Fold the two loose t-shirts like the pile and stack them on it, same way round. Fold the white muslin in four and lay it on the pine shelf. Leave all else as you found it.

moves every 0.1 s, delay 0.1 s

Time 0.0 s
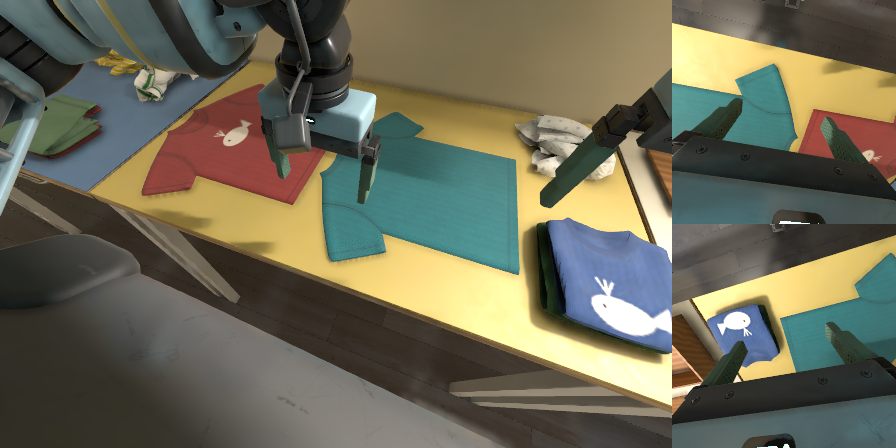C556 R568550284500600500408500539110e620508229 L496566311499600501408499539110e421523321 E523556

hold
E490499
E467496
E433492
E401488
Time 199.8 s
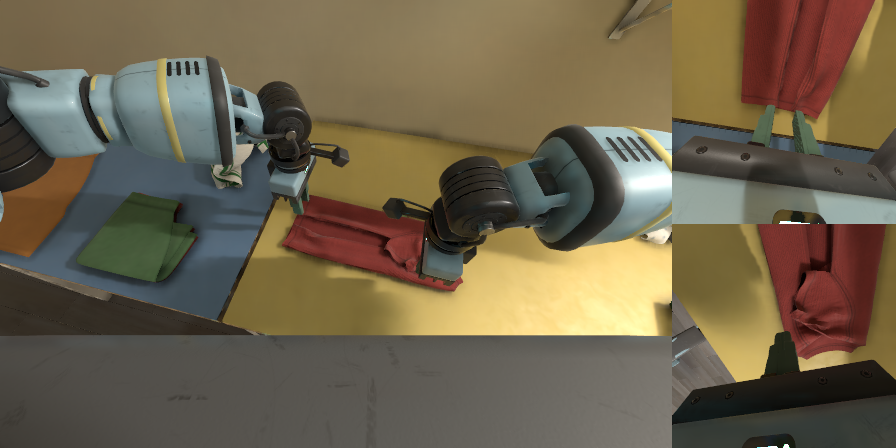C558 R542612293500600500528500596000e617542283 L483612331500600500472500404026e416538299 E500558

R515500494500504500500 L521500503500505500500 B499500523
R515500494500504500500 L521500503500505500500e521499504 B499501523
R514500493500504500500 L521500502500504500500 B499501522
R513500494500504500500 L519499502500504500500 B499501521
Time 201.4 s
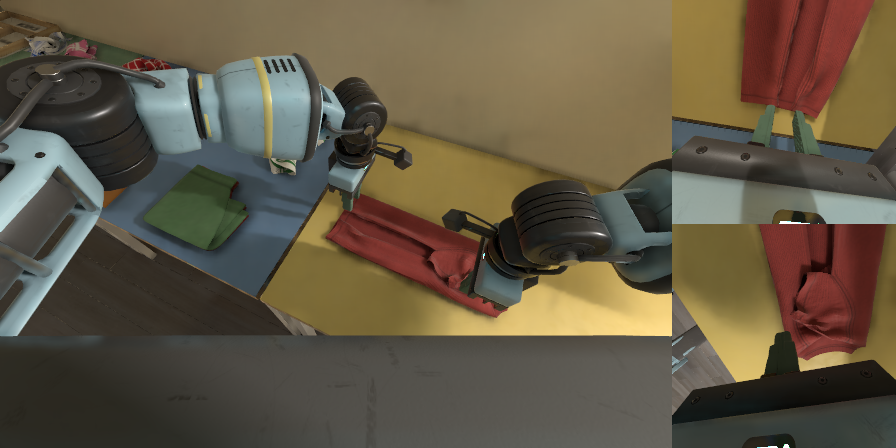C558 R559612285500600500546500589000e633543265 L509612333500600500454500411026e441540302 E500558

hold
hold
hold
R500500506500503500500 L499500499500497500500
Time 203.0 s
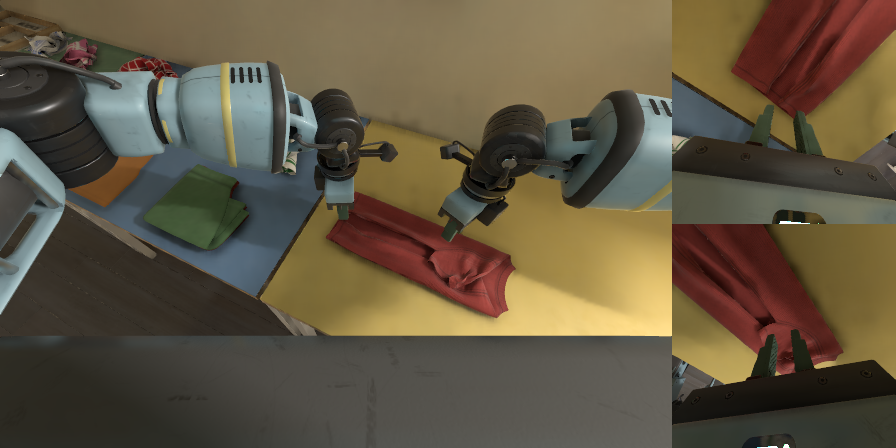C558 R558610316501600494583502555023e622542278 L504612327508600505503505400029e429539302 E500558

R489500530499517499504 L495502494500484497500
R486501529499517498500 L495502494500483497500
R483501527499517498500 L496503494500483496503
R481501525499517498500 L496504496500483496500
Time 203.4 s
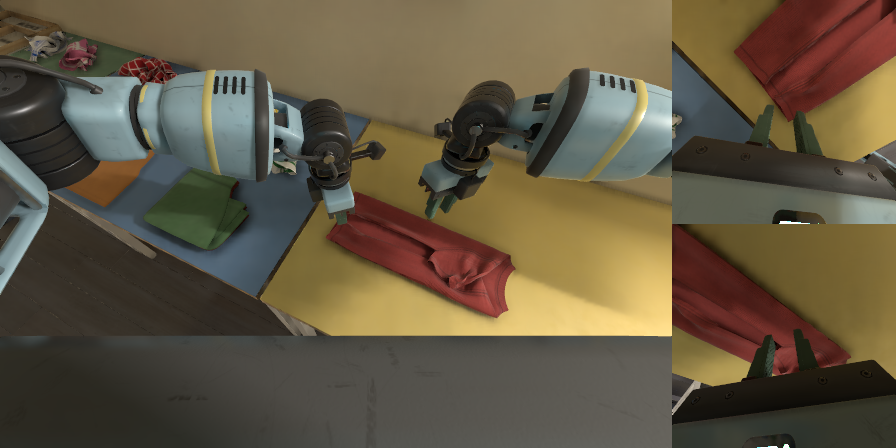C558 R552610328501600492595501532027e612543286 L502613325512599508528505404032e424539301 E500558

R479501524499518498504 L497505496500483497500e494500499
R477501523499517498500 L498505496500483497500e495500499
R476502521499517499500 L498505496500484496500e492502498
R475503520499517499500 L498506496499484496500
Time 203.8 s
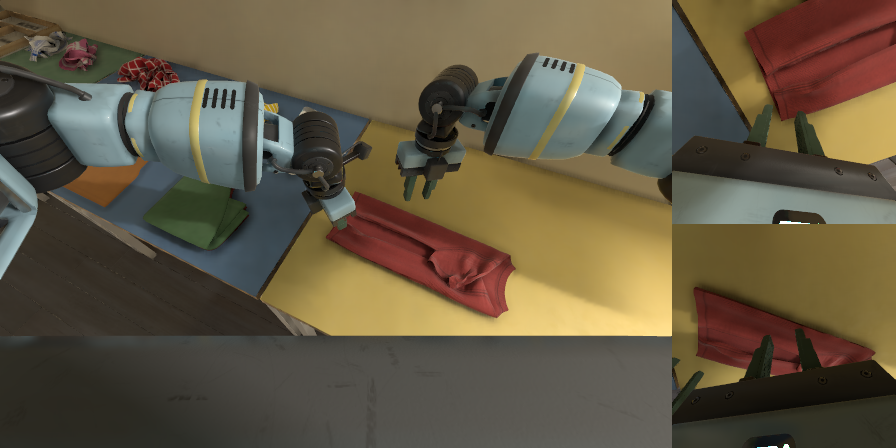C558 R543610337502599489600499509031e603544292 L501614323514598512549503413032e422540301 E500558

R476504518499516498503 L498507496499484496500
R477505516499515498500 L499507497499485496500
R477505515499515498500 L499506498499486496503
R478506513500514498500 L500506498499487497500
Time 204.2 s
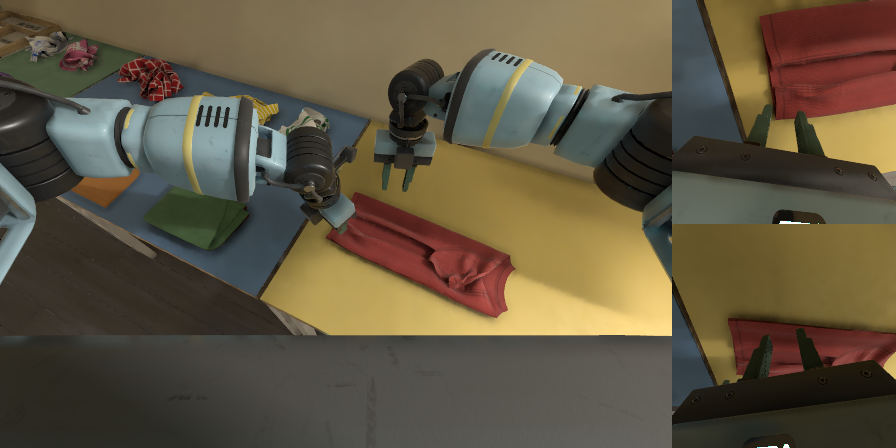C558 R533612345501599487599497485034e589546298 L501618322517598514568499426032e419542300 E500558

R479507510500513498500 L500506498500487497500
R480510507500512498500 L500505498500488497500
R480512504500511498500 L499504498499489497500
R481512502500510498500 L499504498499491498500
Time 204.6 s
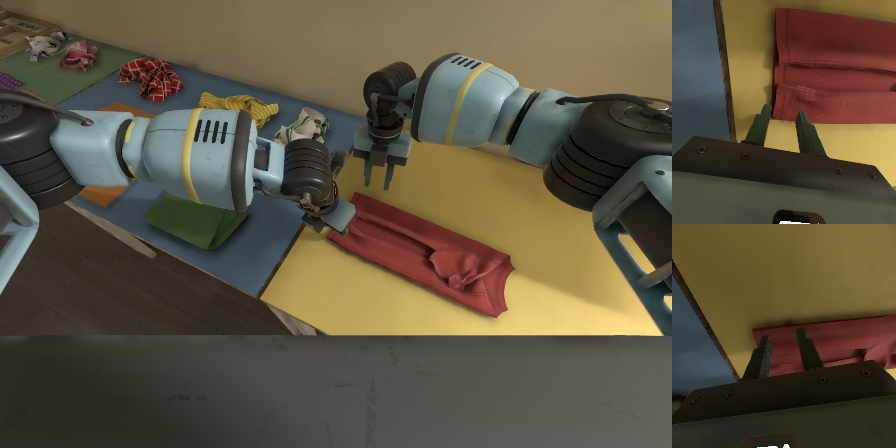C558 R524616349501599486594494466034e576548300 L500620321519597517580495440035e418545299 E500558

R483512500500509499500 L500504499500492498500
R485511499500507499500 L500504499500493498500
R488510499500506499500 L500503499500494498500e499500500
R493505500500504499500 L500501499500496499500
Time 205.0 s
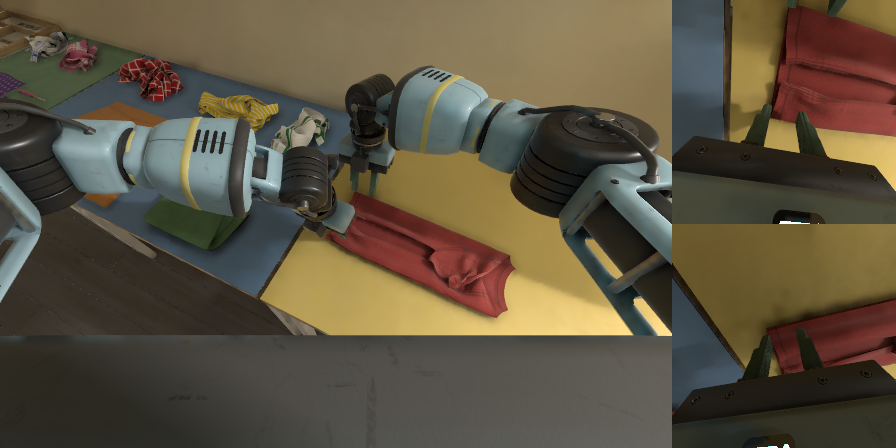C558 R516621349502599485588491454034e567552301 L500622321520596519587492451035e417547299 E500558

R498502500
hold
hold
R499502500 L499503500
R499505500 L499505500
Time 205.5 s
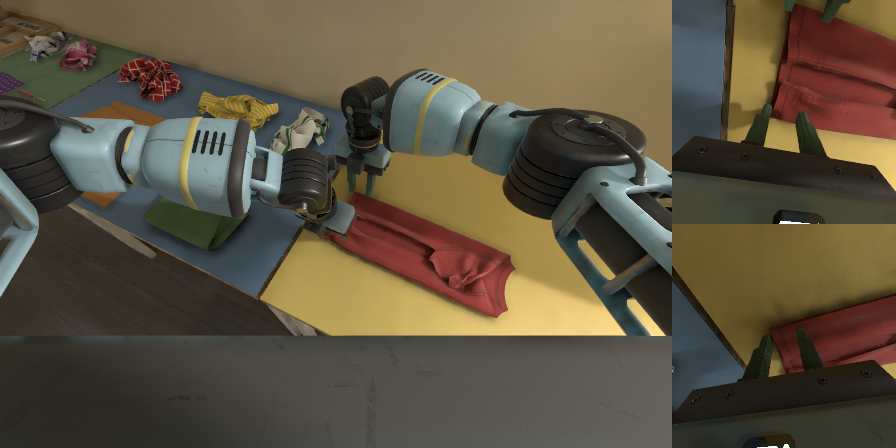C558 R516622349502599485587491452034e566552301 L500622320520596519588491453035e417547299 E500558

R498507500 L499507501
R498508500 L499507501
R498508499 L498508500
R499508499 L498508501
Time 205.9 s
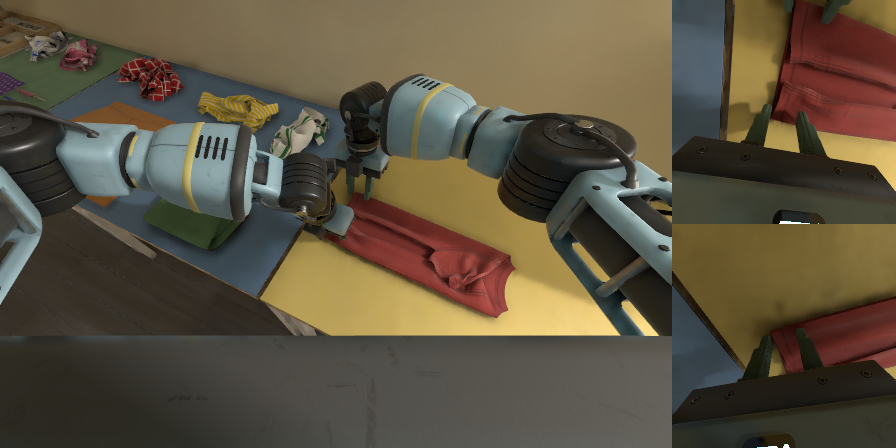C558 R515625348502599485588491453034e564554300 L500625321520596519588491453035e417549299 E500558

R499507500 L498507501
R499506500 L499505501
hold
L500501500
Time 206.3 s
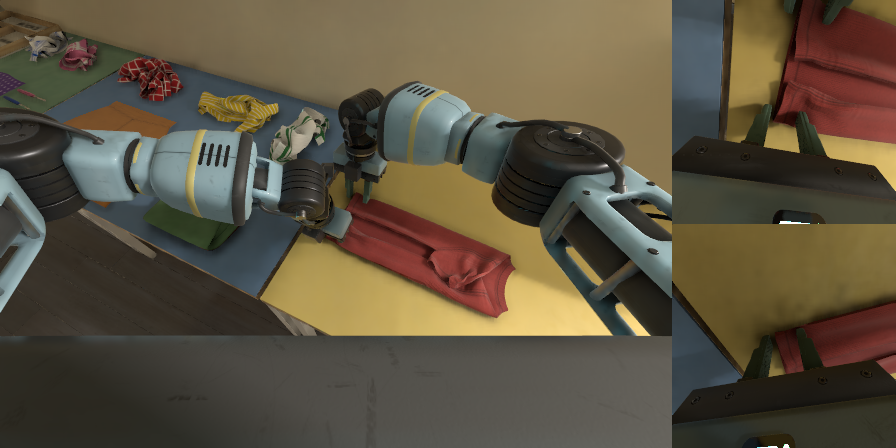C558 R514627348502599485588491453034e563555300 L499627321520596519588491453035e417550299 E500558

hold
hold
R500502500 L500501500
L500502500
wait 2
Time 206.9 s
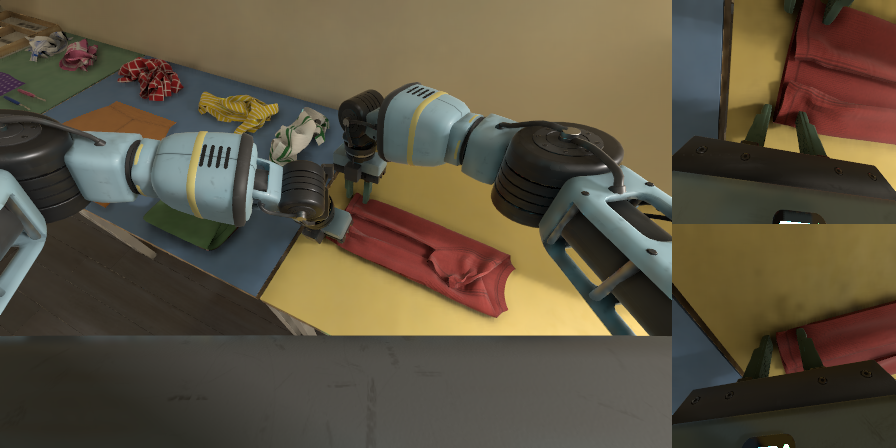C558 R514628348502599485588491452034e563555300 L499628321520596519588491453035e417550299 E500558

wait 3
L500501500
hold
hold
R501503500500500500497 L501501500500500500497
R501503499500500500494 L502502500
R502503499 L503502499499500500495
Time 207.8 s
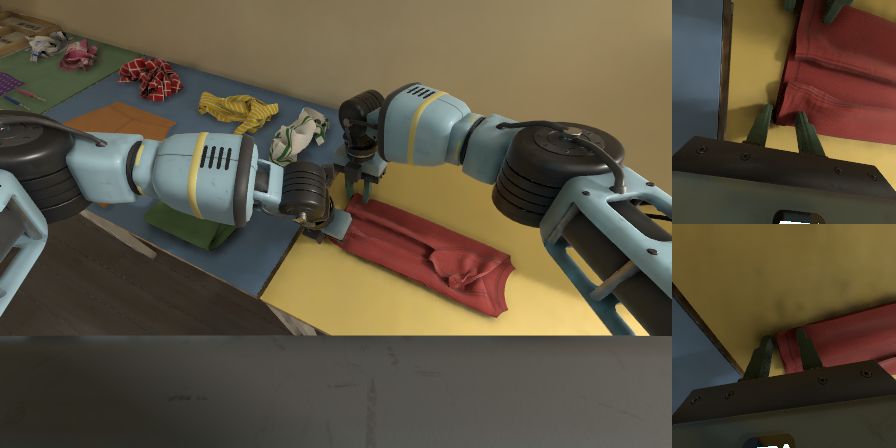C558 R514628349501599486588492452029e564555300 L499628321519596519588492453033e417551299 E500558

R503503498499500499495 L503501499499500500490
R504502498 L503501498
R504502498500500500494 L503501499500500499497
R504502498500500500500 L503501499
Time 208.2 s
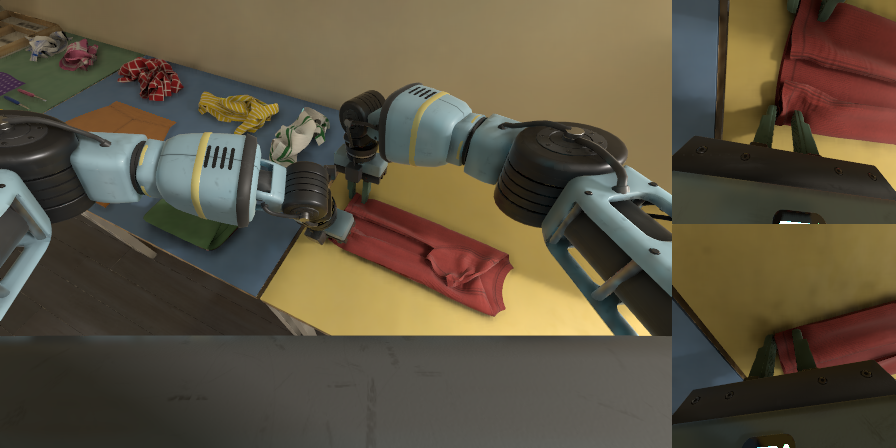C558 R515628348502599485588491453019e564555300 L500628320519596519588491453020e418551299 E500558

R503502498500500499496 L503501499500500500495
R503502498
R503502499499500500496 L501501500500500500496
R503502499 L502501499
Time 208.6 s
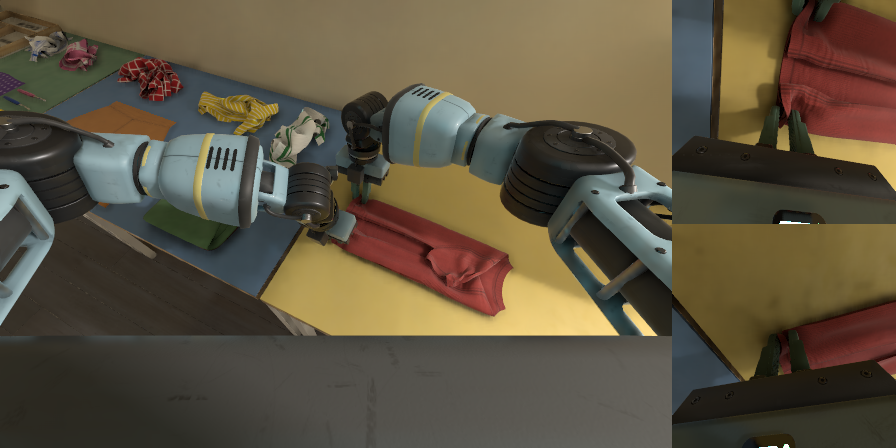C558 R516628347502599485588491452011e566555300 L501628320520596519588491453011e418551299 E500558

R503502499500500500494 L502501499500500500494
R503502499500500500494 L502501499500500500495
R503503499 L502502499
R503503499 L502501499
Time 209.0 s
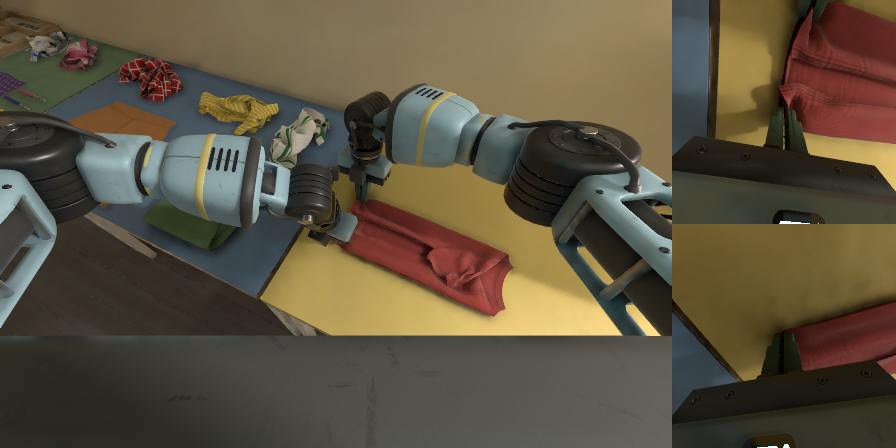C558 R517628347502599485588491452004e568555300 L502628320520596519588491453004e419551299 E500558

L502501499
hold
hold
hold
R502499499 L500498500
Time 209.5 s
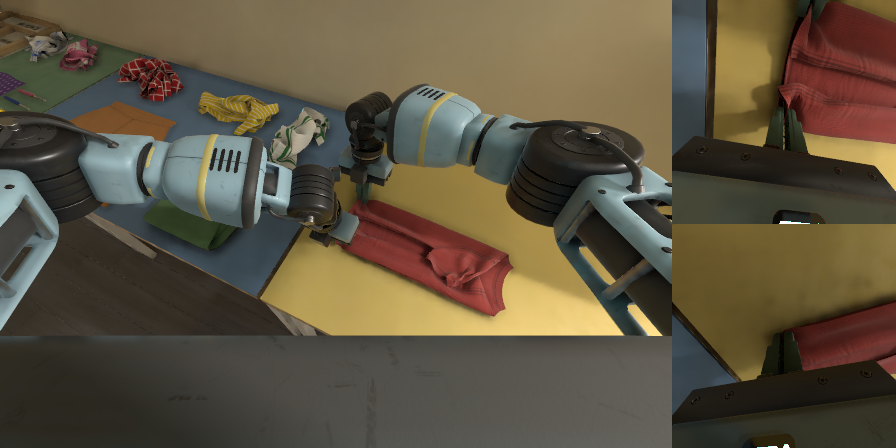C558 R517628347502599485588491452004e568555300 L503628319520596519588491453004e420551299 E500558

R502494499501500500500 L501493500500500501500
R502489500501500501500 L501488499
R502486500e507489501 L502485499501501501500
R502483500501500502500 L501484499501501502500
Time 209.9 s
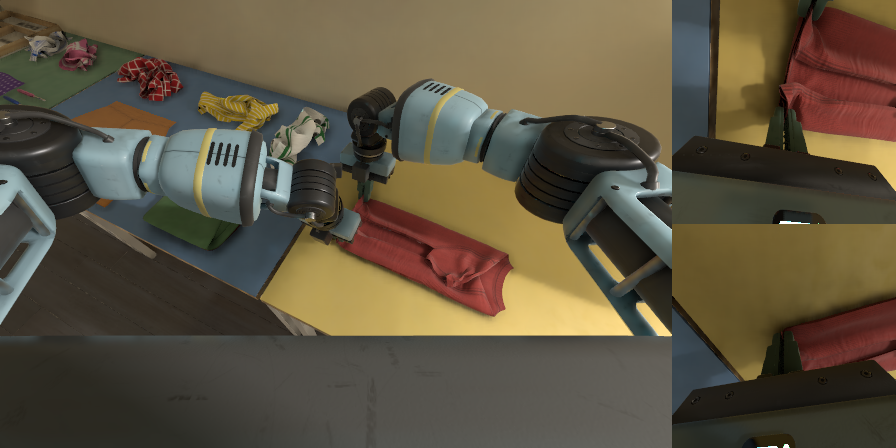C558 R518624346501599486588492452003e571552300 L503623319519596519587493452004e420549300 E500558

R503482499501501502500 L502482498501500502500
R505481498501501503500 L505482497501500502500e508484503
R505481497501500503500 L506481497501500503500e510484503
R506482497502500503500 L506482496501500504500
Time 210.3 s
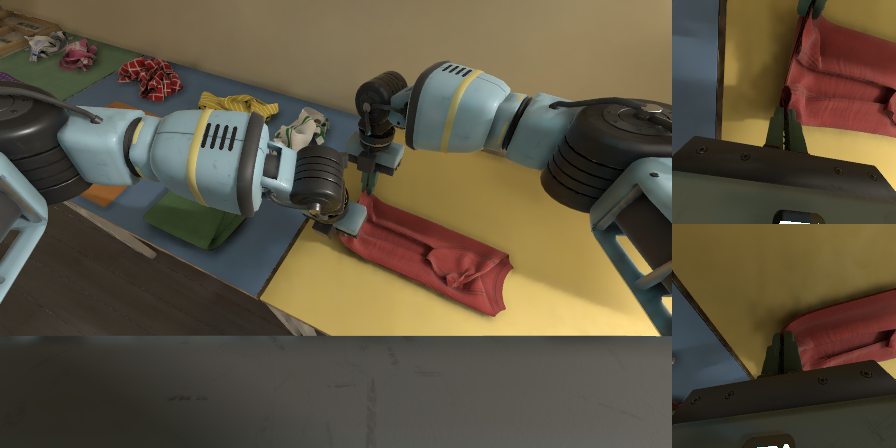C558 R520615345497599488588497452003e578548300 L505615318515597521588497452004e422542301 E500558

R507483497502500503500 L507483496502500503500
R507486497501500503500 L507486496502500503500
R506487497501500503500 L507487497501500503500
R505489497501500502500 L505489498501500502500
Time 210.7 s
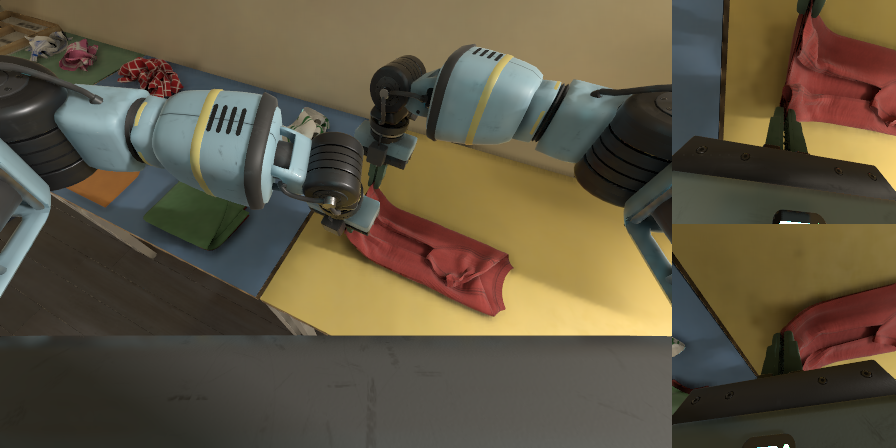C558 R523609344492599490588502452003e585545299 L508609316511597523588502452004e427538301 E500558

R504492498 L504491498501500502500
R502496499500500501500
hold
hold
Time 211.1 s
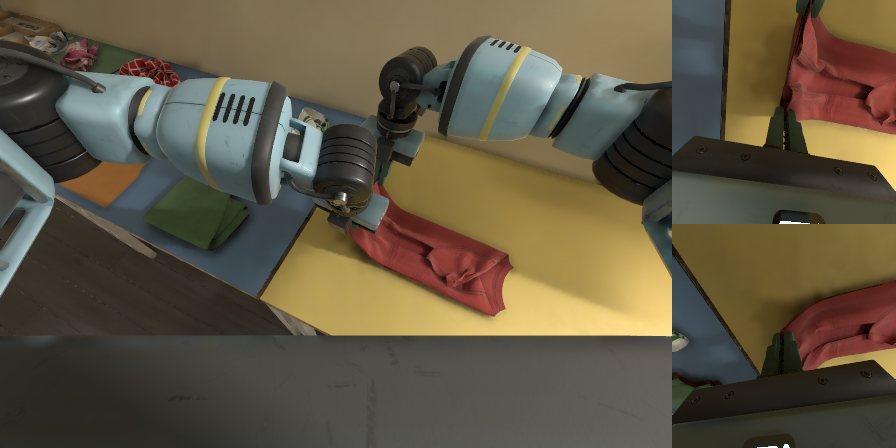C558 R524607344491599491587503452003e587544298 L509607316509597524588504452004e429537302 E500558

hold
L500500500
hold
B498497500
B496492500
B493487500
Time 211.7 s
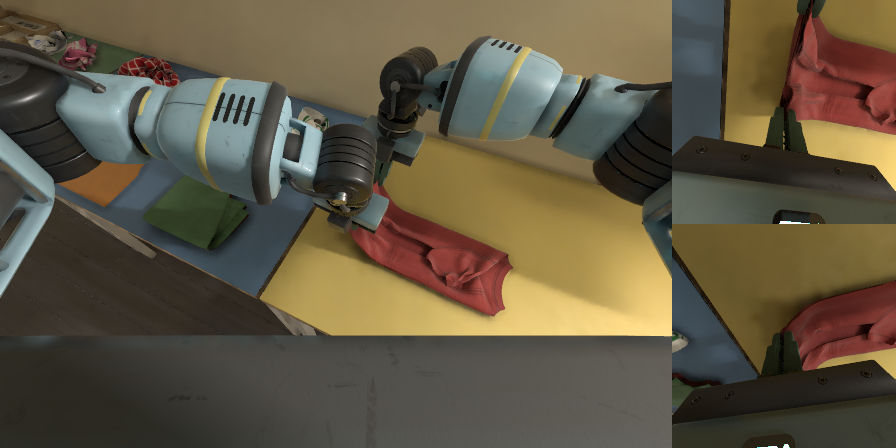C558 R524607343491599491587503452003e588544298 L509607316509597524588504452004e430537301 E500558

B490481500
B488476500
B486472500
B484469500
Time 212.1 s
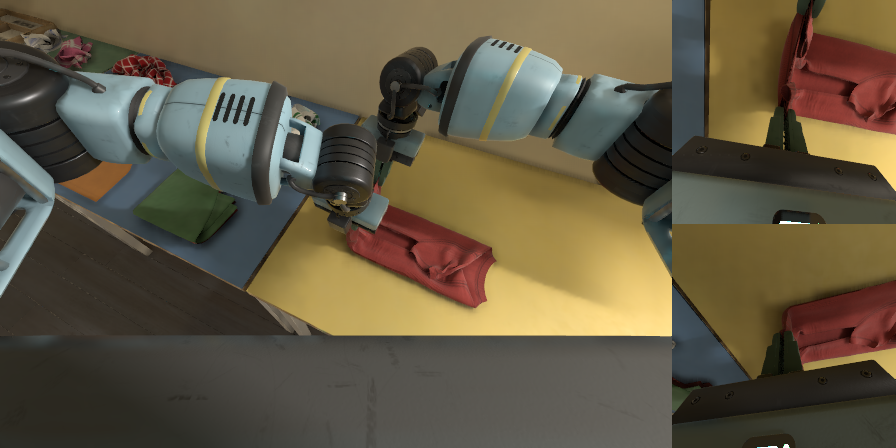C558 R524607344491599491587503452003e588544298 L509607316509597524588504452004e429537302 E500558

B482467500
B481465500
B481464500
B481464500
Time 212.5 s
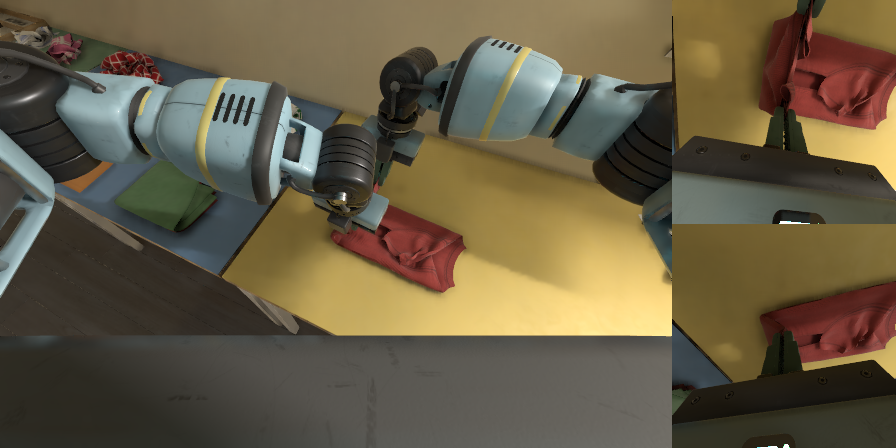C558 R524607344491599491587503452003e587544298 L509607316509597524588504452004e429537302 E500558

R500500500 B482465500
B483466501
B484469501
B485472500
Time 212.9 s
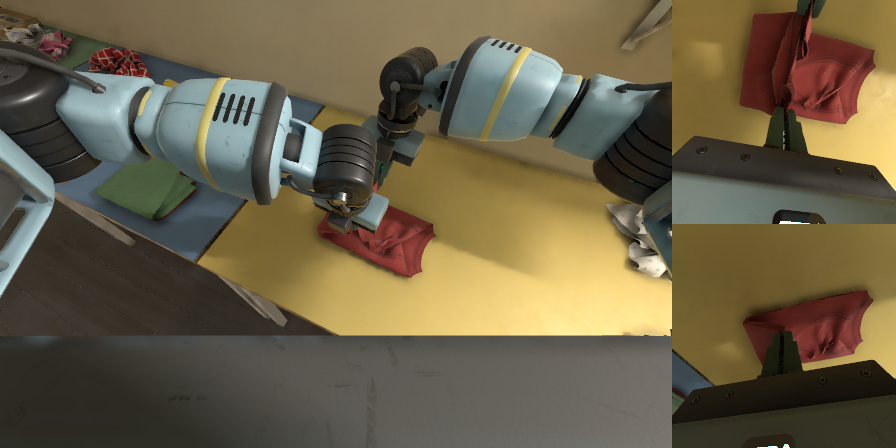C558 R524607344491599491587504452003e587544298 L509607316509597524588504452004e429537302 E500558

B487477500
B490481500
B493486500
B496492500
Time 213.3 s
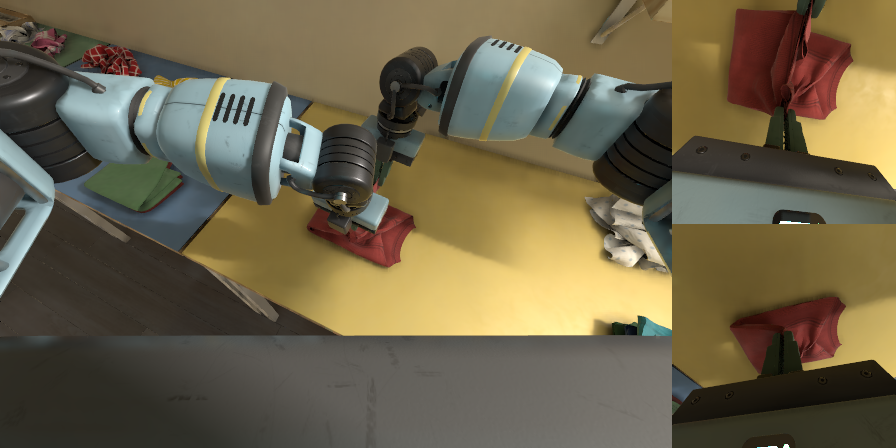C558 R524607344491599491587504452003e587544298 L509607316509597524588504452004e429537302 E500558

hold
hold
hold
hold
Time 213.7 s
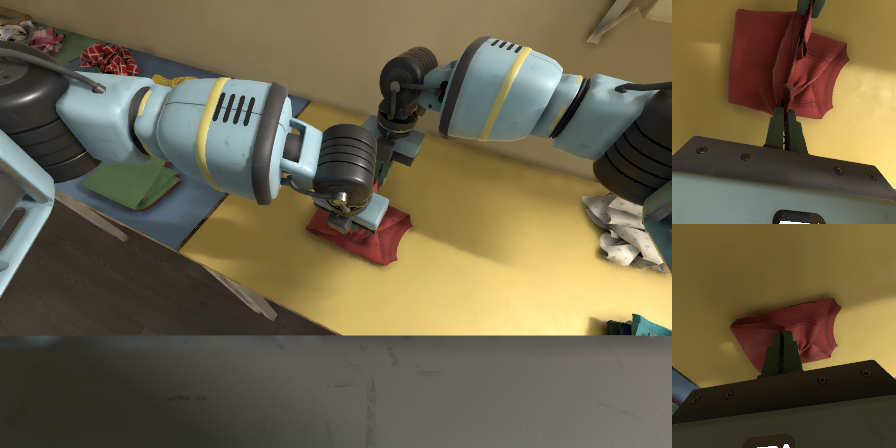C558 R524607343491599491587503452003e588544298 L509607316509597524588504452004e429537302 E500558

hold
hold
hold
R502502498501500501500 L503502499501500501500
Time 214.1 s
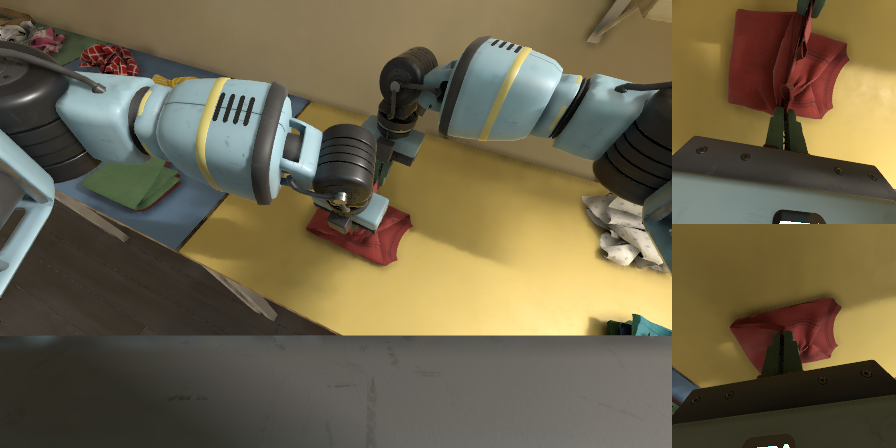C558 R524607344491599491587503452003e587544298 L509607316509597524588504452004e429537302 E500558

R506504497501500502500 L506504497501500502500
R509505495502500503500 L509505495501500503500
R510506495502500504500 L510506495502500504500
R511508494502500504500 L512508494503500504500
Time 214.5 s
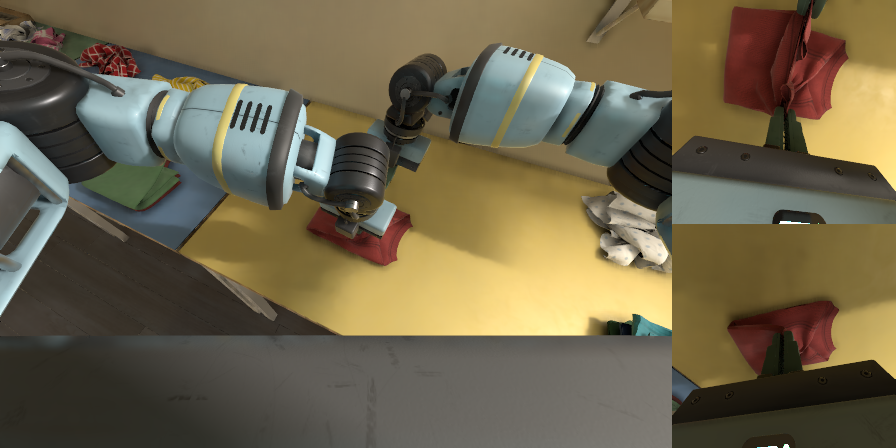C558 R527609342487599493587508452003e594545296 L512609314505596526587509452004e435537302 E500558

R512510493503500505500 L512510493503500504500
R512511493503500505500 L512512493503500505500
R512513493503500505500 L512513494503500505500
R510515494503500505500 L510514495503500505500
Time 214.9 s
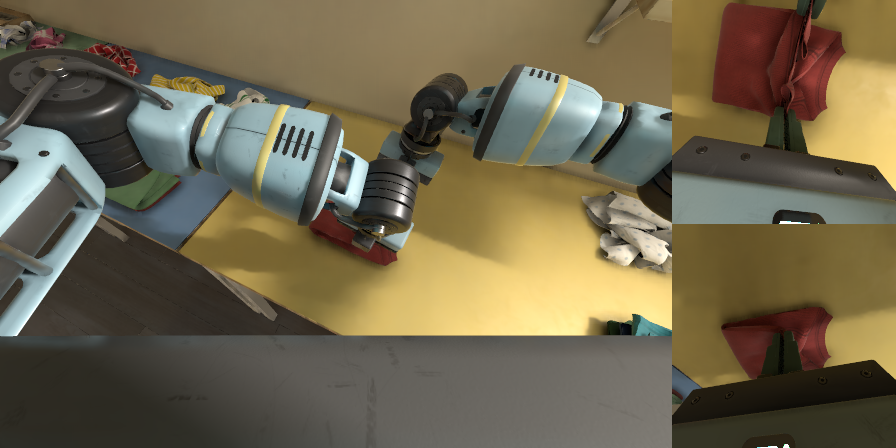C558 R532614339480598497586517452003e603548292 L517614311498595531586517453004e445539302 E500558

R508515496502500505500 L507515496502500505500
R506514497502500504500 L506515496502500504500
R504513497502500504500 L505514497502500503500
R503512497502500503500 L504511497502500503500
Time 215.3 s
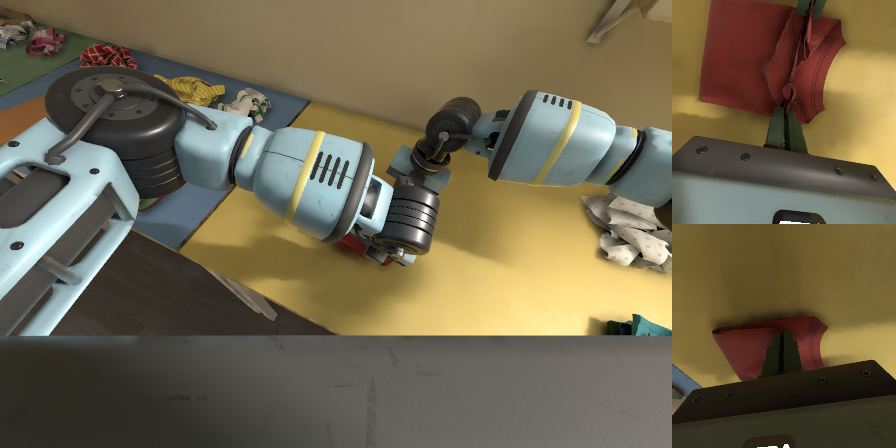C558 R535620337473596501585524453003e608552288 L520620310493594534585524453004e453543301 E500558

R503509498501500502511 L503508498501500502510
R503504498 L502504499
R502500499500500500521 L502501499500500500518
R503498498 L504498498
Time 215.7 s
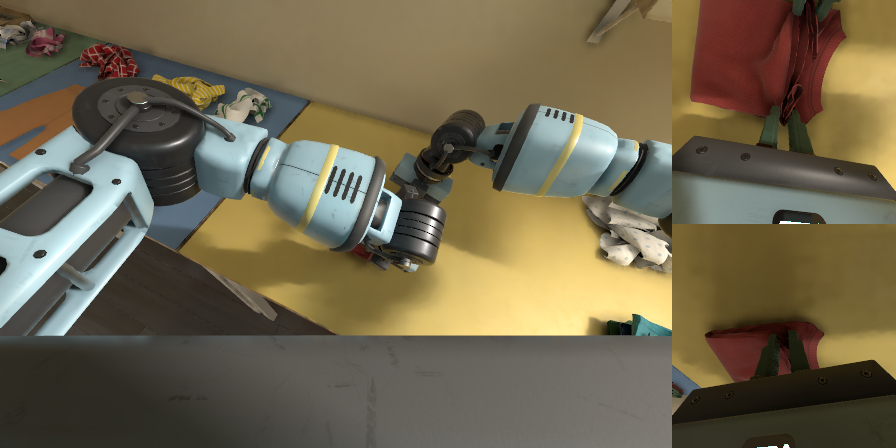C558 R536622336472596502585526453026e610554286 L521622309491593535585526454026e455544300 E500558

R506497497499500498514 L506496497499500498514
R508495497498500496500 L507494497498500496500
R508493496497500495513 L507493496497500495512
R507491496497500495500 L508492496497500495500
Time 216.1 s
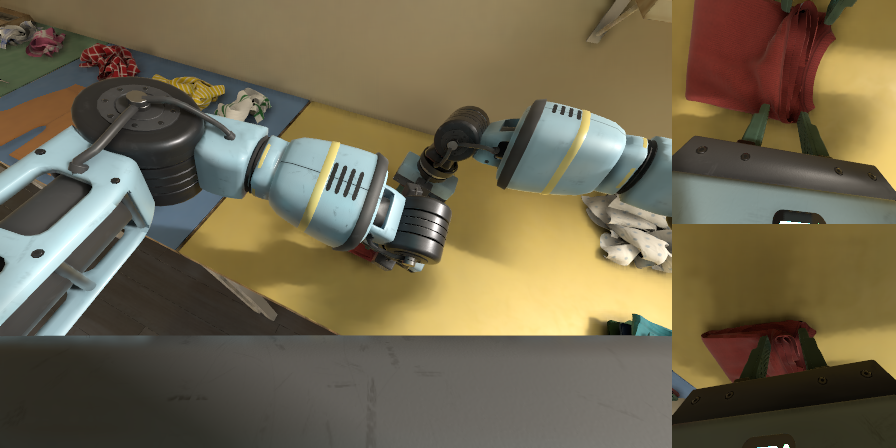C558 R539620335476597499586520453052e611552286 L524620308495595532586520453052e455544300 E500558

R508490496497500495500 L508491496497500495500
R506492497498500495500 L506491497498500495500
R503494498498500496500 L503493499498500496500
hold
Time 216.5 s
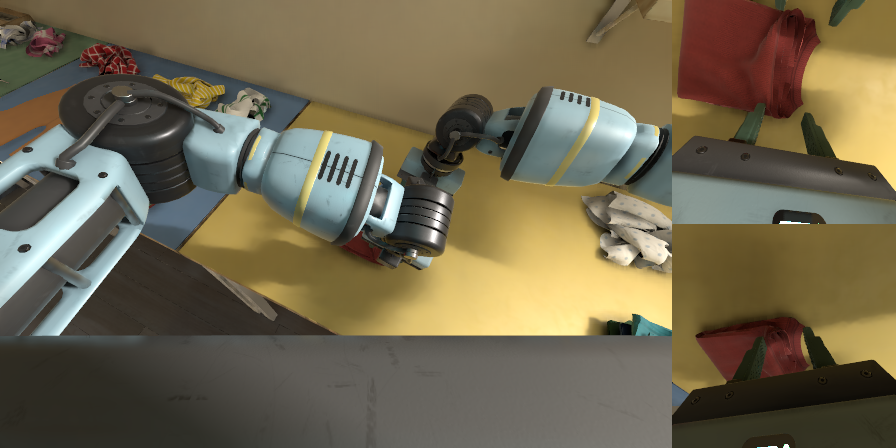C558 R542617334482598496587514452052e610549287 L526617306501596529587513452052e453544301 E500558

hold
hold
hold
R498504500500500500505 L498504501500500500503
R497508499500500500510 L497508502500500500506
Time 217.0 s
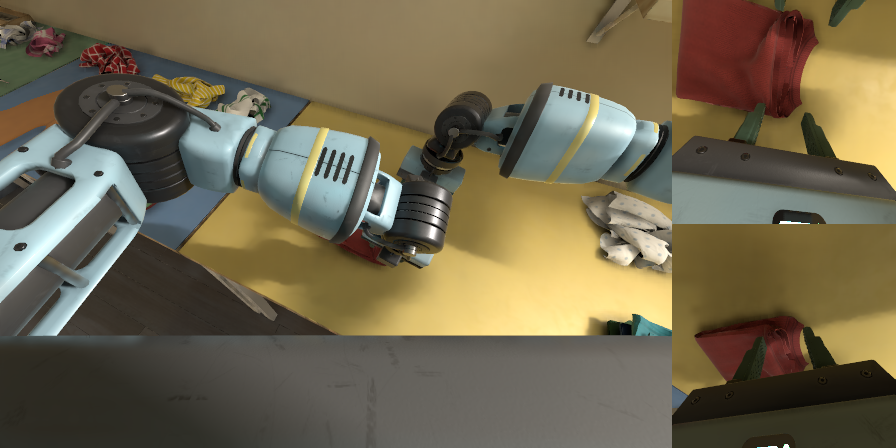C558 R541617334483599495587512452057e610549288 L526617307502596528587512452055e452544301 E500558

R497510499 L496509503
R497508499 L496508503
R498505499 L497506501
hold
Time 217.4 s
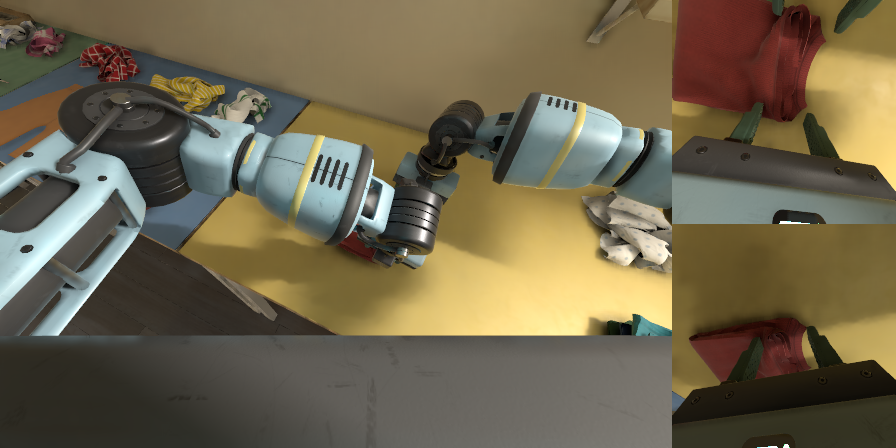C558 R540620333484599495587512452062e609551288 L525620308502596528587512452058e451546301 E500558

hold
R500500500
hold
R500502500 L501502500
R500505500 L501505500e502499500
R500508500 L500507500
